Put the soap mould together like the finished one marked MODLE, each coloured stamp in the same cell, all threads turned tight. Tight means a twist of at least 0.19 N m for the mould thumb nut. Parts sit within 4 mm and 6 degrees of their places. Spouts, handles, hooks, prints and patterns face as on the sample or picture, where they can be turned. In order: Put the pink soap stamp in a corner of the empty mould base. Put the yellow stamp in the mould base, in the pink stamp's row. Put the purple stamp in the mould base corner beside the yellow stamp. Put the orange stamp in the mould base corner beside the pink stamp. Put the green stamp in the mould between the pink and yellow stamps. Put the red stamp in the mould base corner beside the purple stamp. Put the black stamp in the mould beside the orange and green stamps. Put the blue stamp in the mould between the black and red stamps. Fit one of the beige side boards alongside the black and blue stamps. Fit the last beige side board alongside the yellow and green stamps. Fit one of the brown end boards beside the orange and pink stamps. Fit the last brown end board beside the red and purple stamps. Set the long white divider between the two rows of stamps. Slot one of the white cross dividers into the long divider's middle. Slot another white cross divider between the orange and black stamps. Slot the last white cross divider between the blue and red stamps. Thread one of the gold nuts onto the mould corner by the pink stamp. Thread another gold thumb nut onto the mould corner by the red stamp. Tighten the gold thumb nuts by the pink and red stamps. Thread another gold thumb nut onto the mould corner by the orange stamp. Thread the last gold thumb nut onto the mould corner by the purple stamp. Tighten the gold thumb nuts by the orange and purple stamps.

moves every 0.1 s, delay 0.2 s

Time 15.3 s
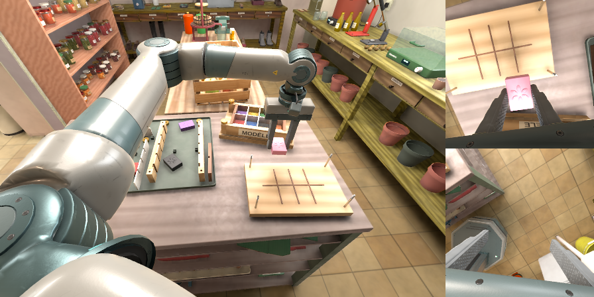C545 R631599257500600500583500444128e655545177 L551616370499600500400499502046e466547375 E534545

L564510473
L554523478
L540535483501499499500
L523541490
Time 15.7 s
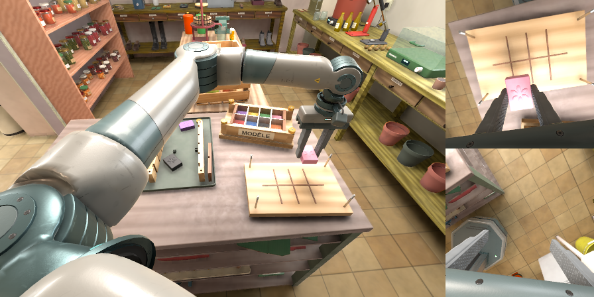C545 R631599257500600500583500444128e655545177 L574620361499600500400499500046e488549370 E534545

L509539496
L502531499
L498521500
L499512500
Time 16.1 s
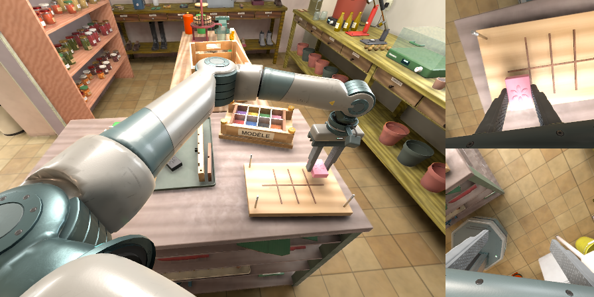C545 R631599257500600500583500444128e655544177 L579633359500600500400500499046e494556368 E534545

hold
hold
L498499499
hold
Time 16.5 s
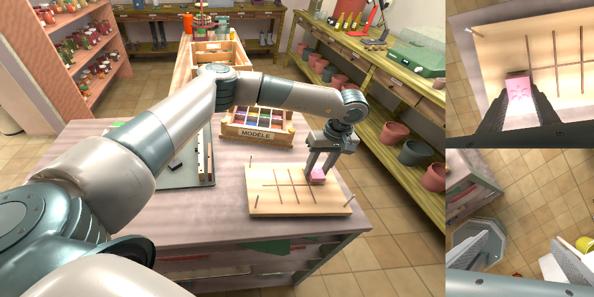C545 R631599257500600500583500444128e655545177 L579635359500600500400500499046e494558368 E534545

hold
L497500499499500500500
L497502498
L497504498
L497504498
L498504499
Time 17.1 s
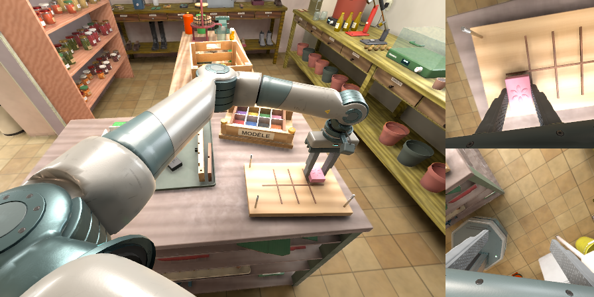C545 R631599257500600500583500444128e655545177 L578636358500600500400500499046e494559368 E534545

L498503499500500501510
L499502500500500501509
hold
hold
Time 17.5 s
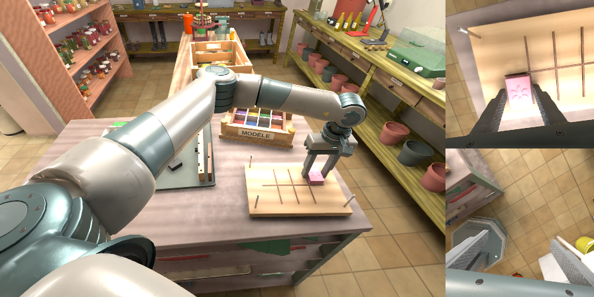C545 R631599257500600500583500444128e655545177 L578637358499600500400499499055e494560368 E534545

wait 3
L499493500
L498484500
L496467501e498480502
L491454503500499499500e491471505
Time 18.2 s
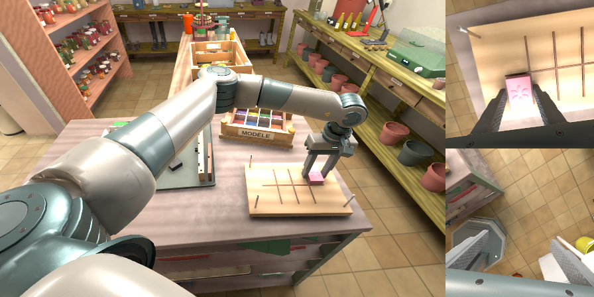C545 R631599257500600500583500444128e655545177 L578637358499600500400499499055e494559368 E534545

L476451509e476471510
L458457516
L443470523
L435481527499499500500
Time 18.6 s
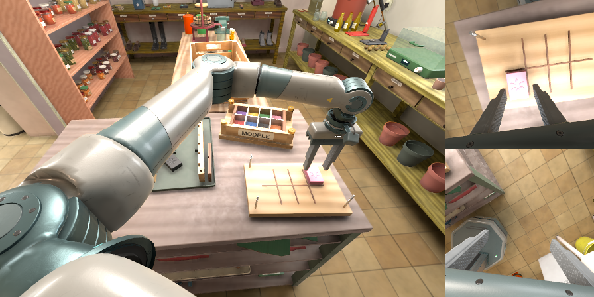C545 R631600257500600500583500444128e655545177 L574624360500600500400500498055e487550371 E534545

L432491529
L431496528499499501525
L431498528500499501500
L431499528500499501500
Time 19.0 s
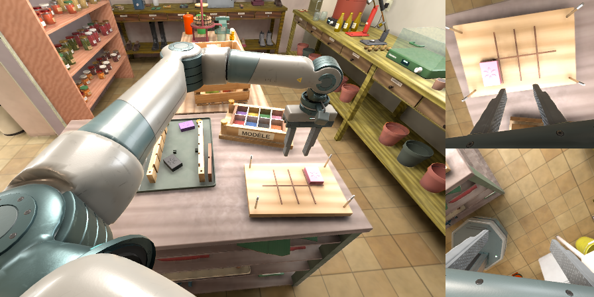C545 R631600257500600500583500444128e655545177 L551617370500600499400500497059e466548376 E534545

L431499528e434498500
L430500528500499500500
L430499529500499500500
L431499529500498501500
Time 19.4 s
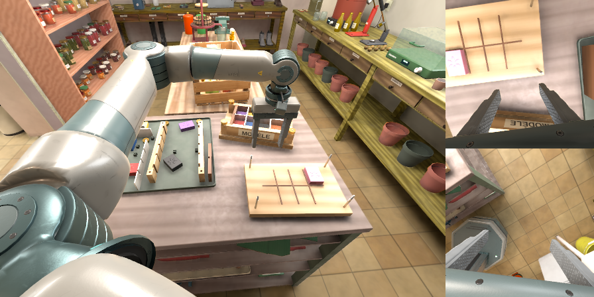C545 R631600257500600500583500444128e655545177 L532617378500600500400500497080e444548376 E534545

L431499529
L431500528
L431500528500499500500e444500483
L431499528500499500500
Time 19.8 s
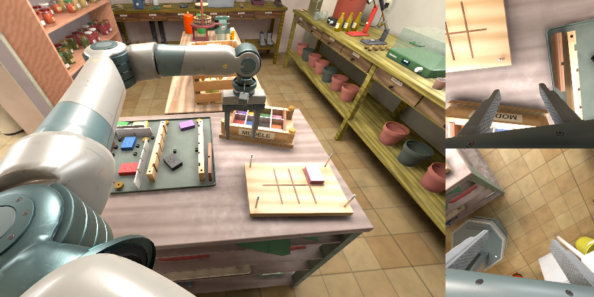C545 R631599257500600500583500444128e656545177 L506616389500600499400500495080e423548372 E534545

L431499529
L431499529500499501500
L431499529500498501500
L432499528
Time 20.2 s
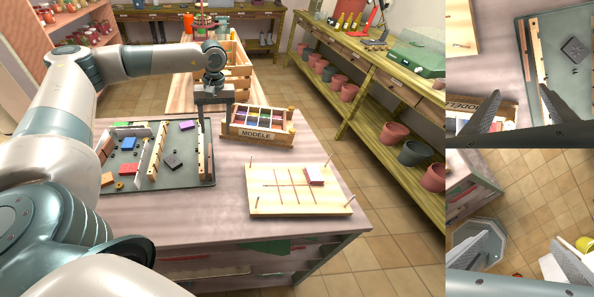C545 R631599257500600500583500444128e656545177 L487617397500600499400500494080e406549366 E534545

L432499528
L432500528e468499479
L431499528501499500500
L431499528
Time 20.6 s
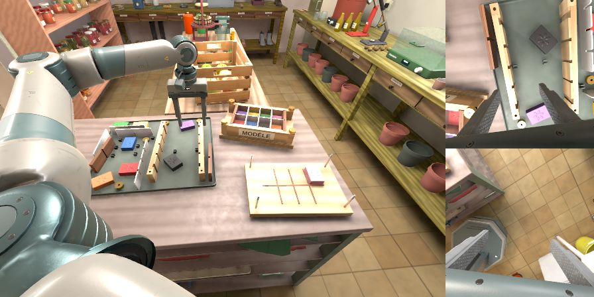C545 R631599257500600500583500444128e656545177 L462617408500600499400500493080e393550358 E534545

L431499528501498500500
L432499528
L432499528500498501500
L432500528
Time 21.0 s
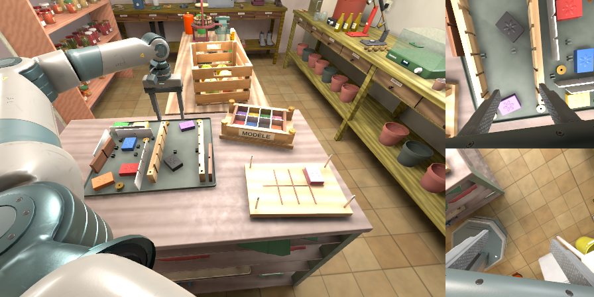C545 R631600257500600500583500444128e656545177 L442617417500600499400500491080e385551352 E534545

L432501528
L433505528
L439517525501499501500
L448530521
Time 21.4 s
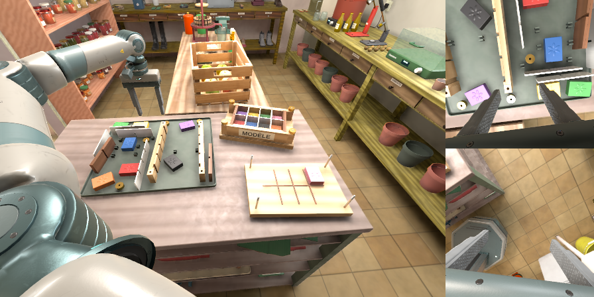C545 R631600257500600500583500444128e656545177 L419618426500600498401500490080e382551350 E534545

L466539514
L482541507e506507506
L495534502
L499523500
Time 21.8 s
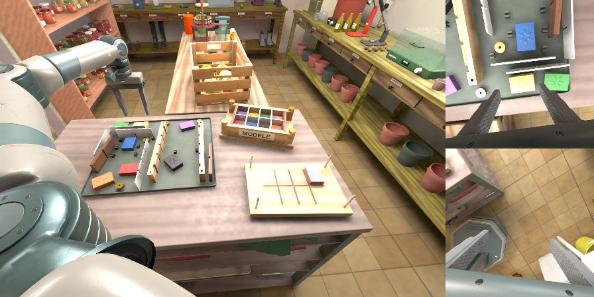C545 R632600257500600500583500444128e656545177 L403628433500600499401500489080e384554351 E534545

L500511499
L500504499
hold
hold
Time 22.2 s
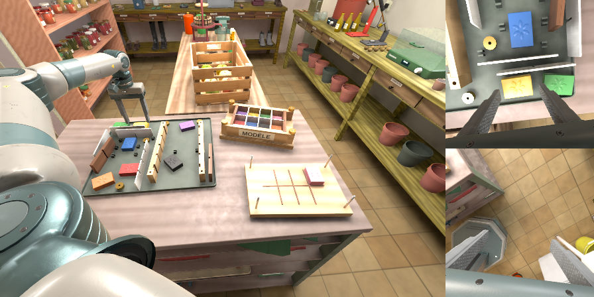C545 R631600257500600500583500444128e656545177 L402636433499600499401499489080e384555352 E534545

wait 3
L501498498
hold
L501498499
L501498499
hold
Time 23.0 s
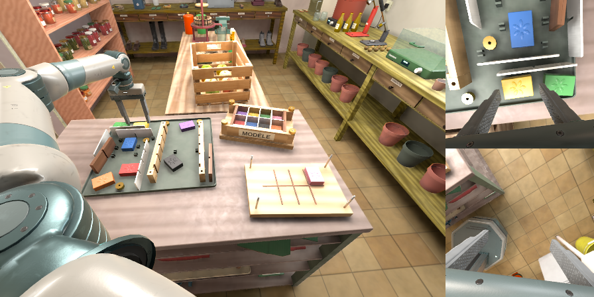C545 R632600257500600500583500444128e656545177 L403636433499600499401499489080e384555352 E534545

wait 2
L501503498
L502507497500500499500
L502514496
L502517497
L501516498
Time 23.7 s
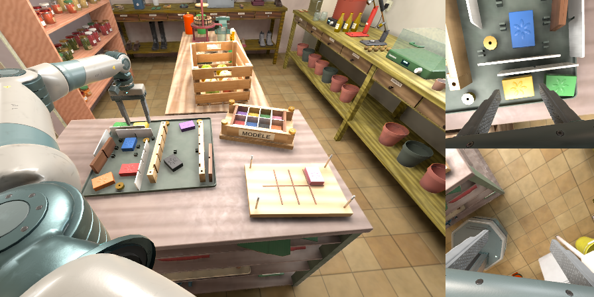C545 R631600257500600500583500444128e656545177 L403637433500600499401500489080e384555352 E534545

L501512499
L500506499
hold
hold
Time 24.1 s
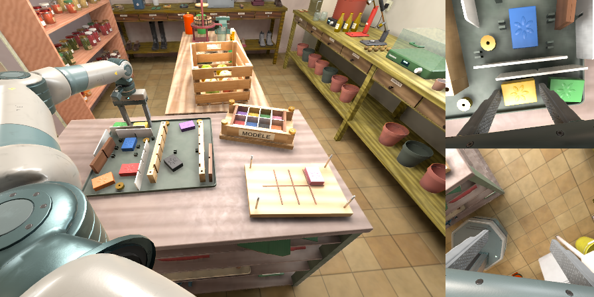C545 R632600257500600500583500444128e656545177 L404643433500600499401500489080e385557352 E534545

L500499498500500500482
hold
hold
hold
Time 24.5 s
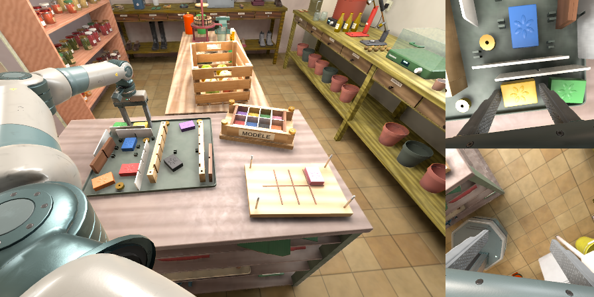C545 R631600257500600500583500444128e656545177 L404643433500600499401500489065e385557352 E534545

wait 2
L500492499
L500483499
L500466499
L502452499500499500500
L509441495500497500500
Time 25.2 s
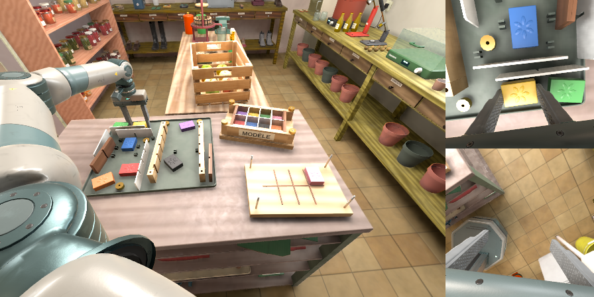C545 R632600257500600500583500444128e656545177 L404641432500600499401500489065e384556351 E534545

L520440489500494500500
L536450481500490500500
L549464474500486500500
L559479469500484500500
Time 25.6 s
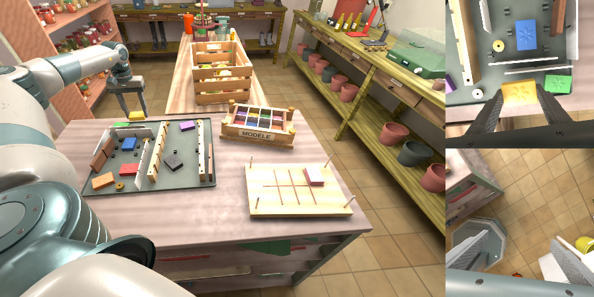C545 R632600257500600500583500444128e656545177 L407623431500600499401500485065e382552350 E534545

L563489466500482500500
Re500500500 L566495465499482500500e507496506
L566498465499482499500
L567499465499482499500
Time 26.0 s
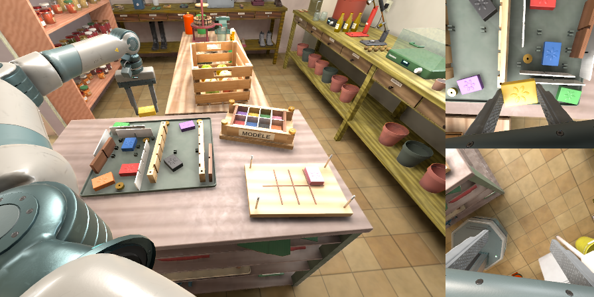C545 R632600257500600500583500444128e656545177 L429616420499600500406499465065e382551349 E534545

L567500465499481499500
L567500465499481499500
L566500465500481499500
L566499466500482499500e529496520
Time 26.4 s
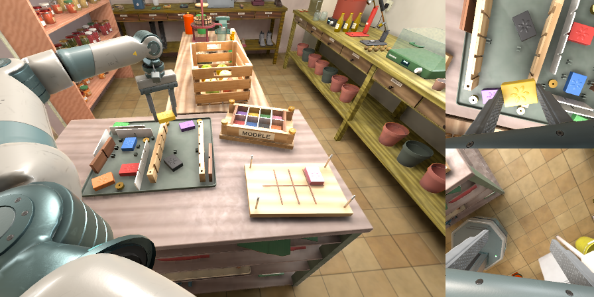C545 R631600257500600500583500444128e656545177 L450616409500600500416500446065e387550354 E534545

L566499466500482499500
L566498466500481500500
L566498466500481500500
L566499465500481500500
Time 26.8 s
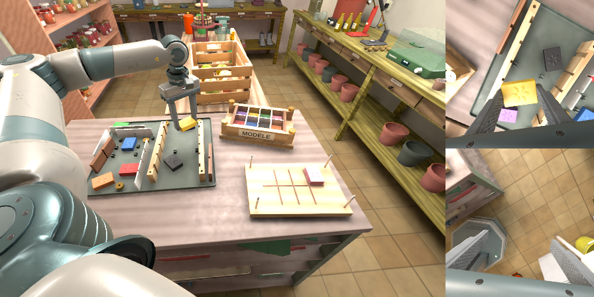C545 R631600257500600500583500444128e656545177 L470616400500600500427500431065e396549360 E534545

L565499466499481499500
L565499466500481499500e551497522
L565499466500481499500e556496521
L565498466500481499500e558495519
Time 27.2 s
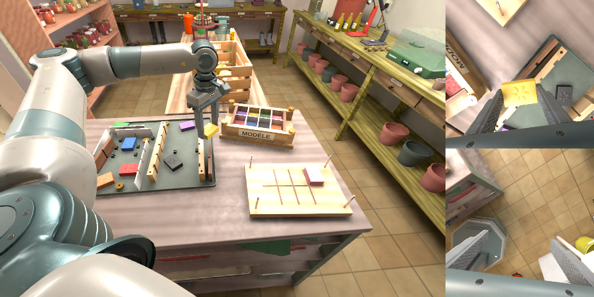C545 R631600257500600500583500444128e656545177 L494616388500600500446500416065e411549368 E534545

L565498465500482499500
L565498466500482499500
L565499466500482500500
L565499466500481500500
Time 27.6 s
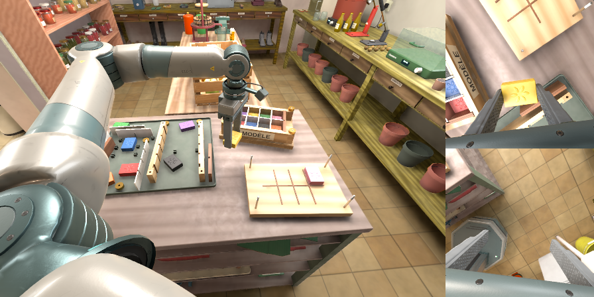C545 R631600257500600500583500444128e656545177 L516616377500600500465500406065e431547374 E534545

L564500466500481500500e568499505
L564504467500482499500e568500501
L561511468500483499500e565505498
L551524473500486499500e556513496
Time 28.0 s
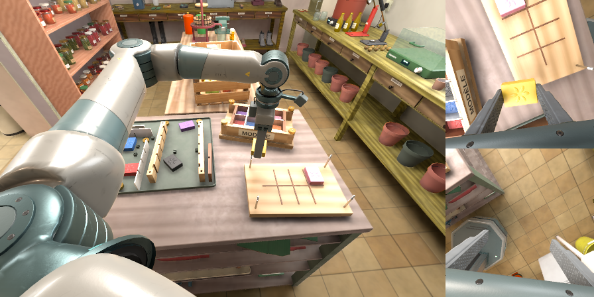C545 R631600257500600500583500444128e655545177 L535616367499600500483500401065e453547376 E534545

L538534480500489499500
L521540488500493499500
L509538495500496499500
L501530498
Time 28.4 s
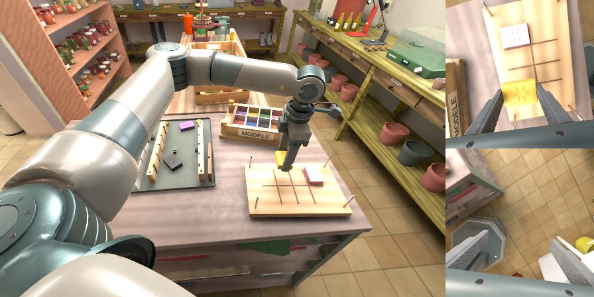C545 R631600257500600500583500444128e655545177 L551624359499600500499500400065e469552375 E534545

L499521499
L499511500
L499505500
hold
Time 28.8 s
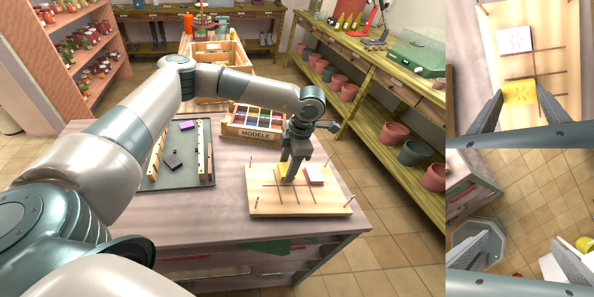C545 R631600257500600500583500444128e655544177 L553634358500600500502500400065e470557375 E534545

hold
hold
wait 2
L497499500
hold
